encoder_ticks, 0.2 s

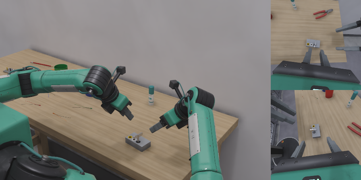R joints 56 39 -41 91 -85 83 -45, 651 -169 140, 6 69 -72, 100 -9 0, 74. L joints 77 11 -73 106 -133 100 73, 591 -63 173, 55 -9 -83, -16 -99 0, 28. Torso joints 621. Camera -191 -708 788, 70 54 -46, 61 -79 -1
2682,2494,1582,3086,1076,2991,1536,74,2928,2178,1221,3250,538,3185,2881,28,621

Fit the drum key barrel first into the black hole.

done
